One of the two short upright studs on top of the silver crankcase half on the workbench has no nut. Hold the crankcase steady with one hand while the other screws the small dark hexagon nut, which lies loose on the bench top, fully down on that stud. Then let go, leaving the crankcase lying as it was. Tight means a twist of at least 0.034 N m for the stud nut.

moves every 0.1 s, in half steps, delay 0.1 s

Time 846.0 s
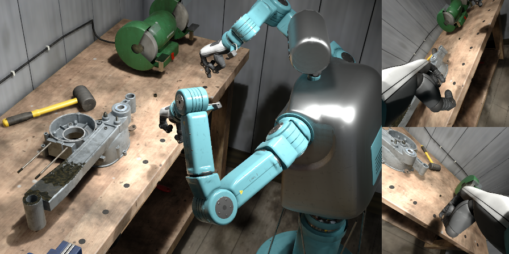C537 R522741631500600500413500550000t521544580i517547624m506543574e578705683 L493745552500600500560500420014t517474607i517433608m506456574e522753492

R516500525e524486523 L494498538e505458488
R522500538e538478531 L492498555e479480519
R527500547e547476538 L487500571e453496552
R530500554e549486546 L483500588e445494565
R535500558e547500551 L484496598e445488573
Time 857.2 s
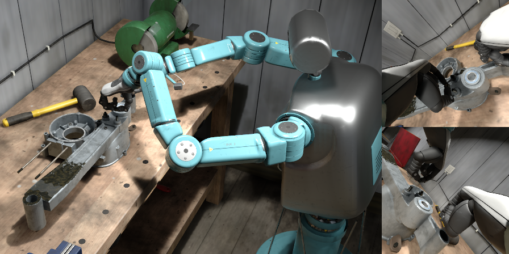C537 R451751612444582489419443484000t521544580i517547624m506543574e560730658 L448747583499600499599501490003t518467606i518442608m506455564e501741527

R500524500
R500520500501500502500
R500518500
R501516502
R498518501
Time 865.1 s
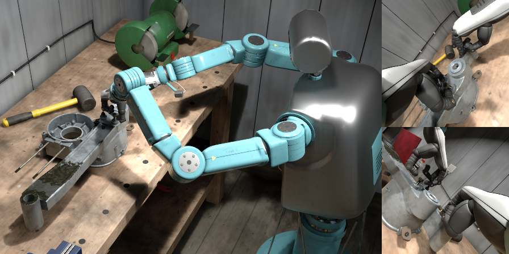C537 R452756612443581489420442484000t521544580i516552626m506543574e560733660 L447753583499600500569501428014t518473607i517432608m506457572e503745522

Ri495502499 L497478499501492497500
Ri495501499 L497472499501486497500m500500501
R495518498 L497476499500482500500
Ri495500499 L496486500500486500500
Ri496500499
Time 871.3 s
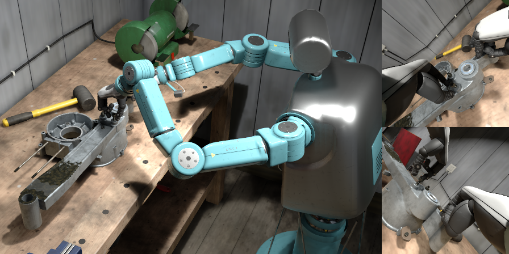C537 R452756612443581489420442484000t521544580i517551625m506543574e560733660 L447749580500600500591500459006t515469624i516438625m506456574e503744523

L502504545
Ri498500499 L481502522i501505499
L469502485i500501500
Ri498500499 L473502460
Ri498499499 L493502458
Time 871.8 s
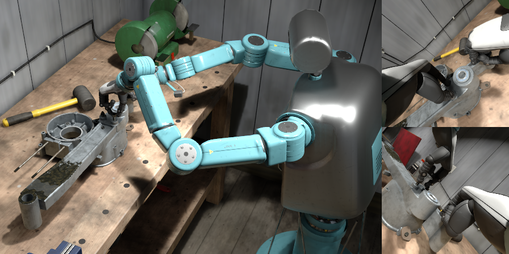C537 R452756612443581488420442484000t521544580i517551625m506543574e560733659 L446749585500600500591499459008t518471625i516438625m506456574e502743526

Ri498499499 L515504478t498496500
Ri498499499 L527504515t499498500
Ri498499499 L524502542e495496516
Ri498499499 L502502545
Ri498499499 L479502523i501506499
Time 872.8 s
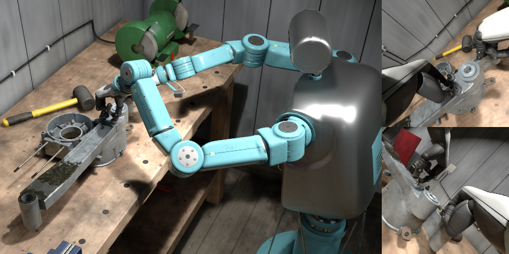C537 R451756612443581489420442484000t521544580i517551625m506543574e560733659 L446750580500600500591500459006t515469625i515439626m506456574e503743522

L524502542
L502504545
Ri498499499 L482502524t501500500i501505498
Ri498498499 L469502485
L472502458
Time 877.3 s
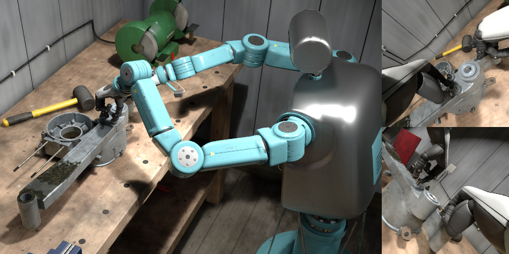C537 R452756612443581489420442484000t521544580i517551625m506543574e560733660 L446750580500600500591500459007t515469624i515439625m506456574e503744522

L522504543t500499500
L502504545i500502500
Ri499499499 L482502524i501505499
Ri499499499 L469502485
Ri499499499 L472502458
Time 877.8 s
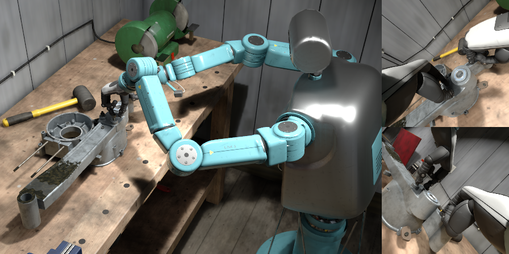C537 R452756612443581489420442484000t521544580i517550625m506543574e560733660 L446750587500600500591500459005t515468624i515438625m506456574e502743527

Ri499499499 L493502458
R496518497 L515504478i500499500
Ri499499499 L527502515
R497518499i499499499 L523502540
Ri499499499 L502502545
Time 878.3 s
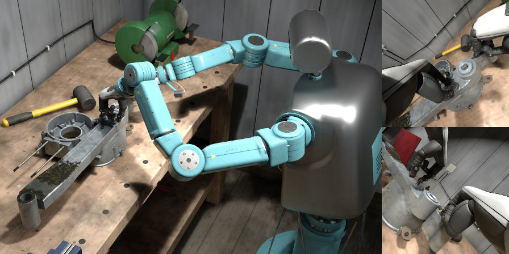C537 R451756612443581489420442484000t521544580i517551625m506543574e560733660 L448750583500600500591500460008t515468624i515434626m506456574e502744524

Ri499499499 L480502525i500506499e494488522
L467502486i500502500
L472502458
L494502457
R496518497i499498499 L515504478
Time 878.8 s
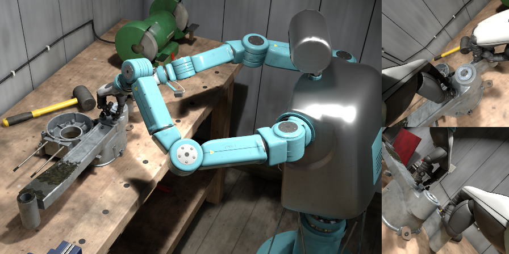C537 R452756612443581489420442484000t521544580i517551625m506543574e560733660 L444750582500600500591500459008t516470625i516438625m506456574e502743523

L527502515
L524502542
L502504545
Ri499499499 L482504524i501505499
L468502484
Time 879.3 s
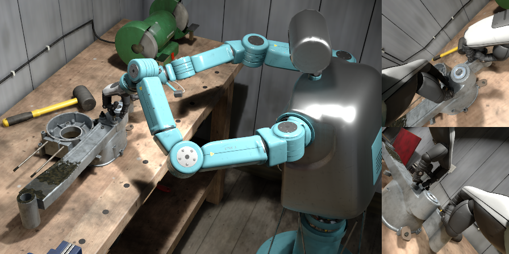C537 R452756612443581489420442484000t521544580i517551625m506543574e560733659 L448750587500600500591500459006t515468624i516438625m506456574e502743527

L472502458
L493502458
Ri499498499 L515502478
L527502515
L524502542
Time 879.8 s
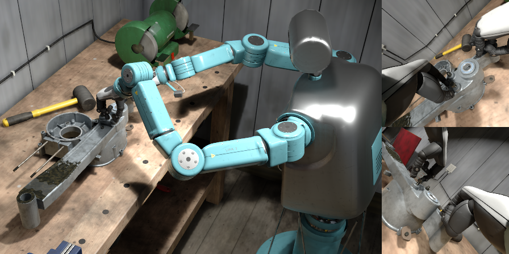C537 R452756612443581489420442484000t521544580i517551625m506543574e560733660 L447750581500600500591500459006t515468624i516438625m506456574e503744522

L502504545
Ri499499499 L482502524
L467502486
L473504460
L495504459
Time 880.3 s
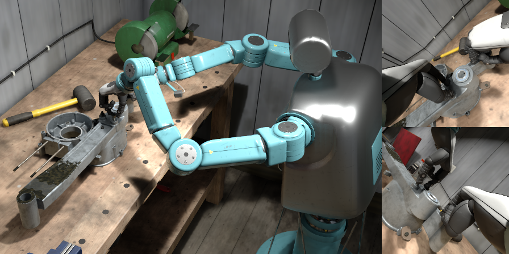C537 R452756612443581489420442484000t521544580i517551625m506543574e560733659 L445750585500600500591499459008t517471625i516438625m506456574e502743525

Ri499498499 L515504478
L527502515
L523502540e495494516
L502502545
Ri499499499 L482500524i501506499
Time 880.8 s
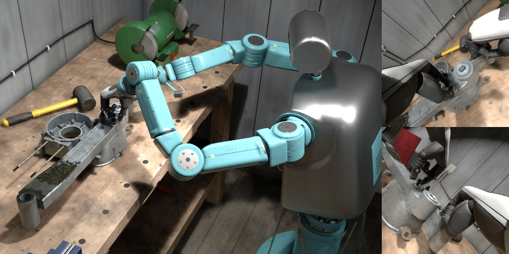C537 R452756612443581489420442484000t521544580i517550625m506543574e560733659 L449751586500600500591500459007t515468624i515436626m506456574e502743525

L467504486i500502500
Ri499498499 L468504460
L480502465i500499500
L488502484
hold
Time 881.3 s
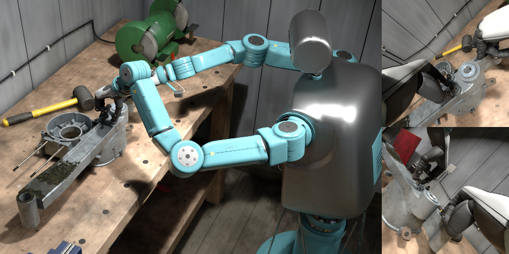C537 R452756612443581489420442484000t521544580i517551625m506543574e560733659 L444751581500600500591500459006t515469625i516439625m506456574e502743524

hold
L512502493
L524502493
L528502517
L522502543
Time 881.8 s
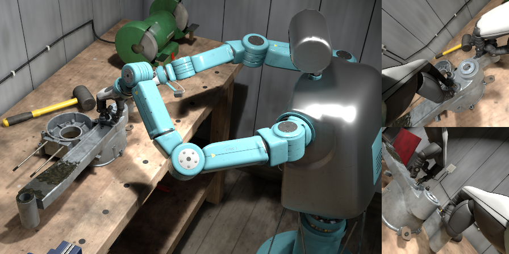C537 R452756612443581489420442484000t521544580i517551625m506543574e560733659 L447751581500600500591500459006t515468624i516438625m506456574e503744522

L502502545i500502500
L481502522i500505499
L469504485
L472504458i500501500
L493502458
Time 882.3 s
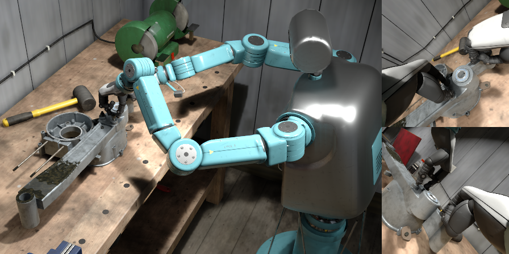C537 R452756612443581488420442484000t521544580i517551625m506543574e560733659 L445751585501600500591499459008t517470625i515439625m506456574e502743525

L515502478
L527502515
L524502542
L502504545
Ri499499499 L482502524
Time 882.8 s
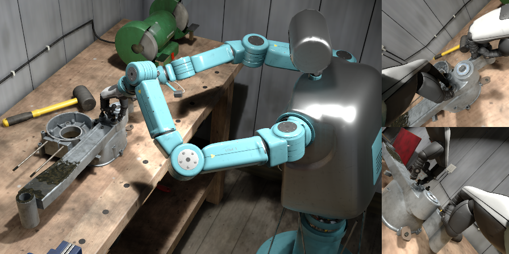C537 R452756612443581489420442484000t521544580i517550625m506543574e560733659 L449751586500600500591500459007t515468624i515436626m506456574e502744526

Ri499499499 L467502486
Ri499499499 L472502458
Ri499499499 L494502457e508498466
L515504478e509502467
L527502515e502502495
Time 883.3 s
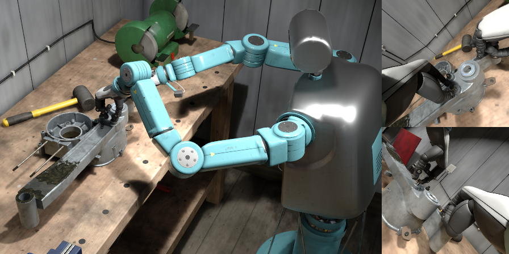C537 R452756612443581489420442484000t521544580i517551625m506543574e560733660 L445751580500600500591500459006t515469625i515438626m506456574e503744522

L522502543e494500522
L502504545
Ri499499499 L482504524
L468502484
L472502458
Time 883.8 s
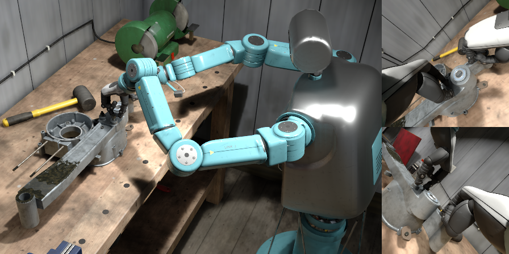C537 R452756612443581489420442484000t521544580i517551625m506543574e560733659 L446751587500600500591500459006t515468624i515438626m506456574e502743526

L494502460
L515502478
L527502515
L524502542
L502504545
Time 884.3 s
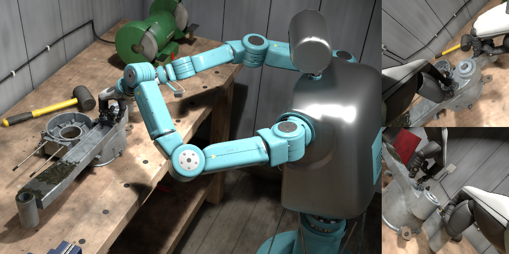C537 R451756612443581489420442484000t521544580i517551625m506543574e560733659 L448751583500600500592500460008t515468624i515434627m506456574e502744524

L481502522
L469502485
L473502460
L494502460
L515504478
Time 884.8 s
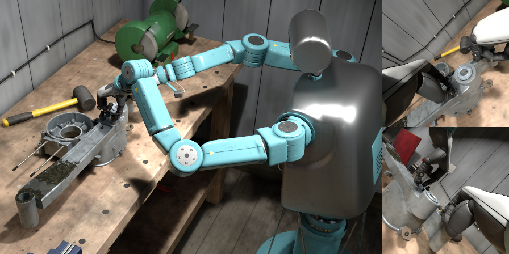C537 R452756612443581489420442484000t521544580i517551625m506543574e560733659 L444751582500600500591500459007t516470625i515438626m506456574e502744524

L527502515
R497520499 L524502542
Ri500498499 L502504545
L481502522i501506498
R497518499 L467502486i500502499e501490497
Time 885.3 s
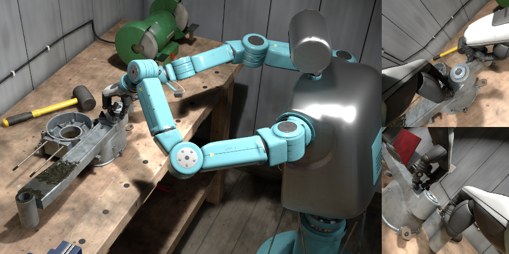C537 R452756612443581488420441484000t521544580i517551625m506543574e560733659 L448751587500600500591500459006t515468624i515438626m506456574e502744527

R497518499 L473502460i499500500
L493502458i500499501
L515504478i500499500
L527502515
L524502542
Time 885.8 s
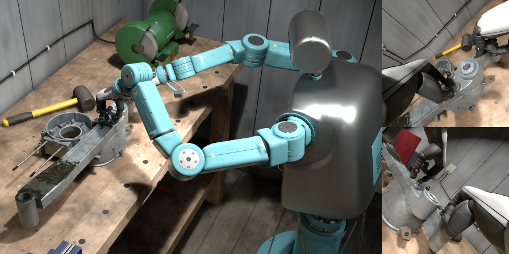C537 R452756612443581489420442484000t521544580i517551625m506543574e560733660 L447751581500600500591500459006t515468624i515438626m506456574e503744522

Ri500498499 L502502545
Ri500498499 L482502524i501506499
L469502485i500502500
L470504459
L479502466
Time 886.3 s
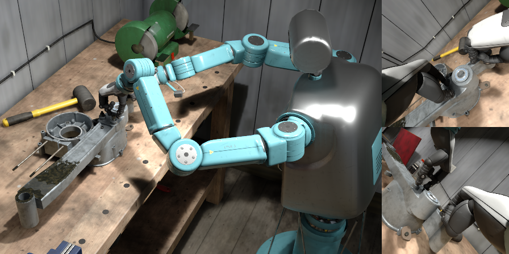C537 R452756612443581488420442484000t521544580i517551625m506543574e560733659 L445751585501600500591499459008t517470625i516439625m506456574e502743525

L488502486
hold
hold
L512504493
L526504492
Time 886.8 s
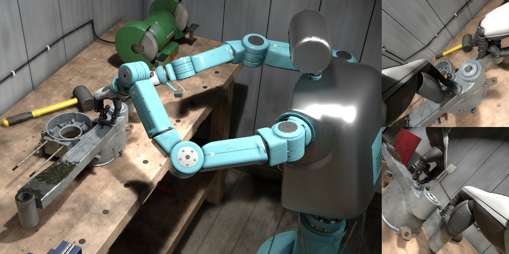C537 R452756612443581489420442484000t521544580i517551625m506543574e560733659 L444751581500600500591500459006t515468624i515439625m506456574e503744523

L528502514
L521502541
L502502545
L482502524
L469502485
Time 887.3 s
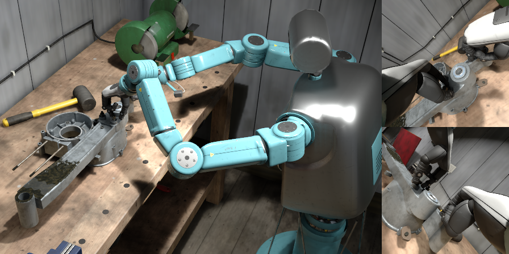C537 R452756612443581488420442484000t521544580i517550625m506543574e560733659 L448751587500600500591500459006t515468624i515438626m506456574e502744527

L473504460
L494502460
L516502479
L527502515
L521502541e495496516
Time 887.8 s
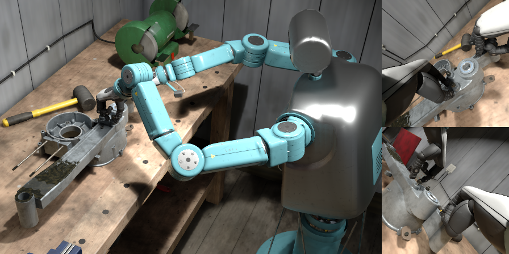C537 R452756612443581489420442484000t521544580i517551625m506543574e560733660 L447751581500600500591500459006t515468624i515438626m506456574e503745522

L502504545
Ri499499499 L482502524
L469502485
L472504458
L493502458
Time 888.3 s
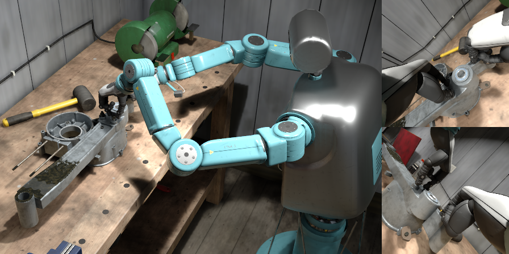C537 R452756612443581488420442484000t521544580i517550625m506543574e560733659 L445751585501600500591499459008t517470625i515438625m506456574e502743525

L515502478
L528502517
R497518499 L524502542
L502504545
L482504524i501506499
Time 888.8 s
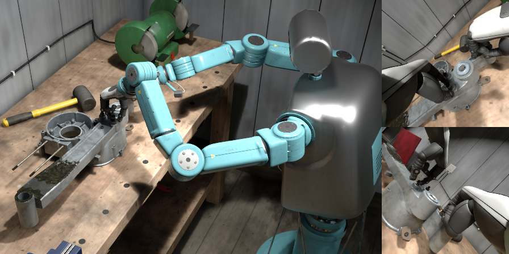C537 R452756612443581489420442484000t521544580i517550625m506543574e560733660 L449751586500600500591500459007t515468624i515435626m506456574e502744525

Ri500499499 L467502486
L472502458i500500499
L494502457i500499500
L515504478
L527502515
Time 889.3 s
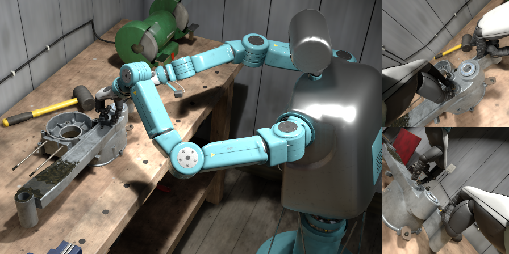C537 R452756612443581489420442484000t521544580i517551625m506543574e560733660 L445752580500600500591500459006t515469624i516439625m506456574e503744522

L522502543
L502504545
L482502524i501506499
L469502485
L472502458i500501500e505492476
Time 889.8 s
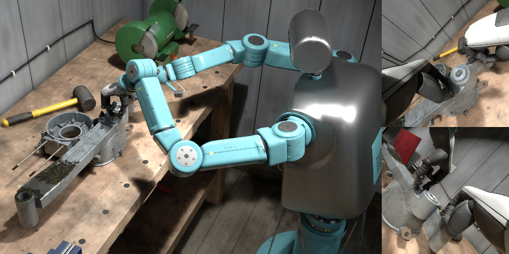C537 R452756612443581489420442484000t521544580i517550625m506543574e560733660 L446751587500600500591500459006t515468624i516438626m506456574e502744527

L494502460
L516502479
L527504515
L523504540
L502504545
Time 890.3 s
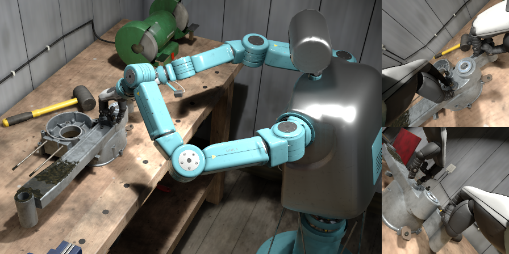C537 R452756612443581489420442484000t521544580i517550625m506543574e560733660 L448752582500600500592500460008t515468624i515434627m506456574e503744523

Ri499500499 L482502526i501506498
L469502485i500502499
L472502458
L493502458
L516504479
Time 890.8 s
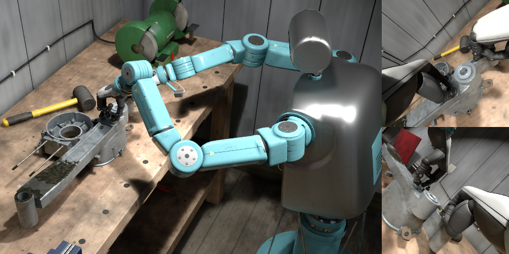C537 R452756612443581489420442484000t521544580i517551625m506543574e560733660 L444751582500600500591500459007t516469625i516439625m506456574e503744523

L527502515
Ri500499499 L523502540
Ri500499499 L502502545i500502500
L482502526i501506499
L468502488
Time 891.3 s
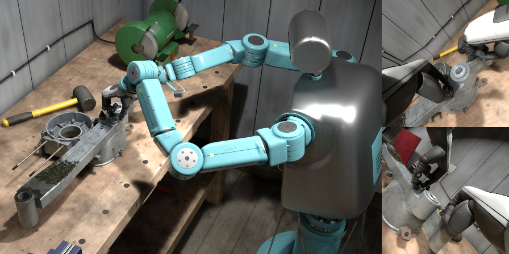C537 R452756612443581488420442484000t521544580i517551625m506543574e560733660 L448752587500600500591500459006t515468624i515437626m506456574e502744527

L470504459
Ri500499499 L480502465
R496518497i500499499
Ri500499499 L496502500
Ri500499499
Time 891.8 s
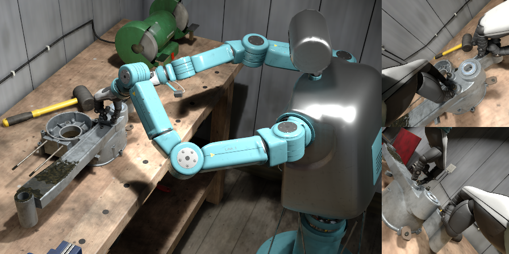C537 R452756612443581489420442484000t521544580i517551625m506543574e560733659 L443752581500600500591500459006t515468624i516439625m506456574e502744524

Ri500499499 L499502498
Ri500499499 L513504495
Ri500499499 L524504493
Ri500498499 L527502515e502498495
L522502543
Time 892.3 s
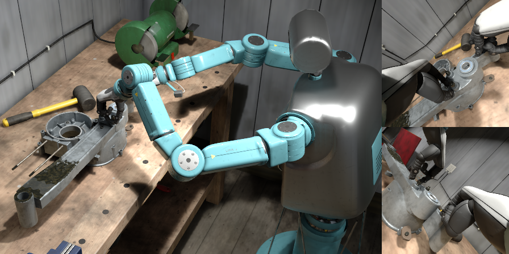C537 R452756612443581489420442484000t521544580i517551625m506543574e560733660 L447752581500600500591500459006t515468624i515438625m506456574e503744522

L503504546i500502500
L482504526i501506499
Ri500499499 L468502484
Ri500499499 L472502458i500501500
Ri500499499 L494502460i500499500
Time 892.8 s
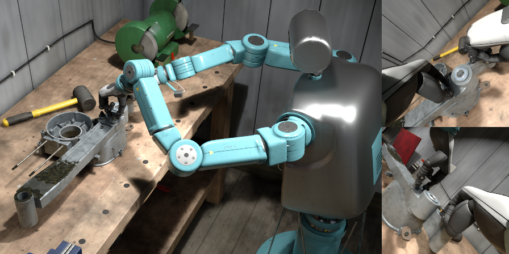C537 R452756612443581489420442484000t521544580i517551625m506543574e560733659 L445752585500600500591500459008t517470625i516439625m506456574e502744525

L516504479i500499500
Ri500499499 L527502515
R497520499i500499499 L523502540
Ri500499499 L502504545
Ri500499499 L482504524i501507499
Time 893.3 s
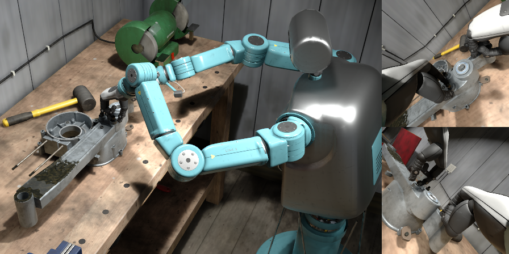C537 R452756612443581489420442484000t521544580i517551625m506543574e560733660 L449752586500600500591500459008t515468624i515435626m506456574e502744525

R496518497 L467502486i500503500
Ri500498499 L473502460i500501500
L494502460
Ri500498499 L515502478
L527502515
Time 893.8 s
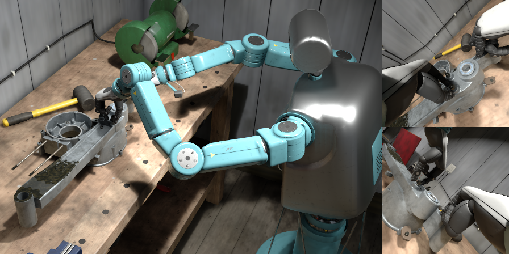C537 R452756612443581489420442484000t521544580i517551625m506543574e560733660 L445752581500600500591500459006t515469624i516439626m506456574e503745522

L524502542e494494517
L502504545
Ri500499499 L482504524i501506498
L469504485i500502499
Ri500499499 L473502460
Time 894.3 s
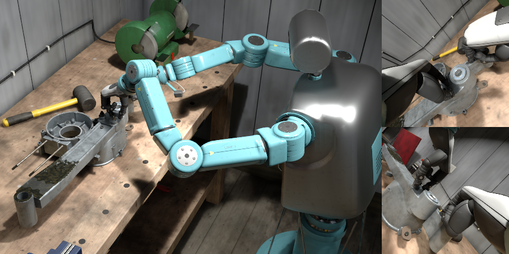C537 R452756612443581489420442484000t521544580i517551625m506543574e560733660 L446752587500600500591500459006t515468624i516439625m506456574e502744526

Ri500499499 L494502460
Ri500498499 L515504478
L527502515i500499501
L523502540
L503502546
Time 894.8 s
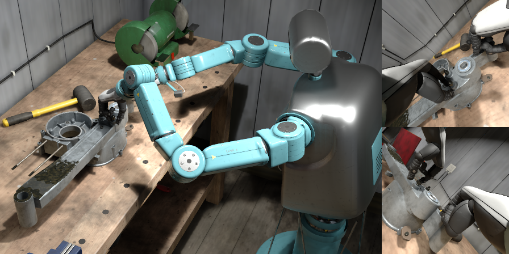C537 R451756612443581489420442484000t521544580i517550625m506543574e560733660 L448752582500600500592500460008t515468624i515433626m506456574e503744523

Ri500499499 L482504526i501506499
Ri500499499 L469502485
Ri500499499 L472504458
Ri500499499 L494502460
Ri500499499 L516502479
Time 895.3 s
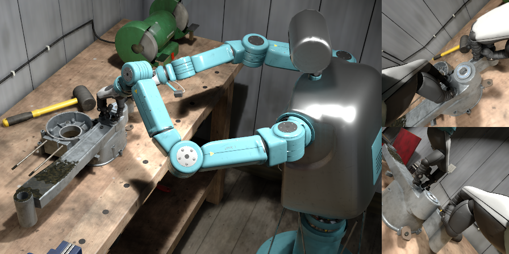C537 R452756612443581489420442484000t521544580i517551625m506543574e560733660 L444752582500600500591500459007t516469625i516438626m506456574e503744523

Ri500499499 L527502515
R497518499i500499499 L523504540
Ri500499499 L503504546
Ri500499499 L482504526i501506498
Ri500499499 L469502485i500502499
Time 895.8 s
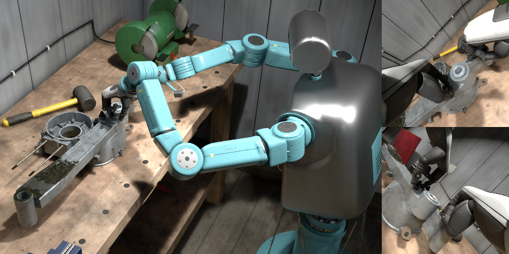C537 R452756612443581488420442484000t521544580i517551625m506543574e560733660 L448752587500600500591500459006t515468624i515438626m506456574e502744526

Ri500499499 L472502458
Ri500499499 L494502460
Ri500499499 L516502479i500499500e508498470
Ri500499499 L527502515
Ri500499499 L523502540
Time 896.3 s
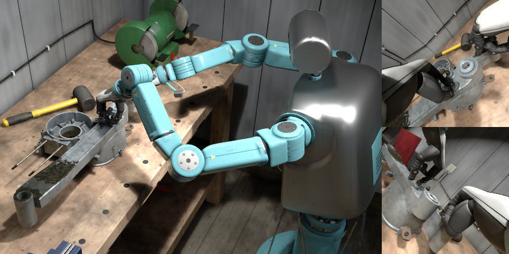C537 R452756612443581489420442484000t521544580i517551625m506543574e560733660 L447752581500600500591500459006t515468624i515438625m506456574e503744521

Ri500499499 L503504546
L481504527i501507499
Ri500499499 L467502486i500503500
Ri500499499 L471502461i500501500
Ri500499499 L480502465
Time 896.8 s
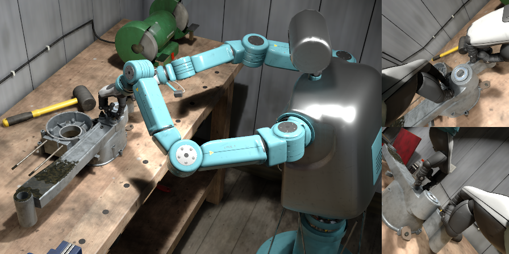C537 R452756612443581489420442484000t521544580i517551625m506543574e560733660 L445752585500600500591500459008t517470625i515439625m506456574e502744525

Ri500499499
Ri500499499
Ri500499499
Ri500499499 L499502498
Ri500499499 L512502493
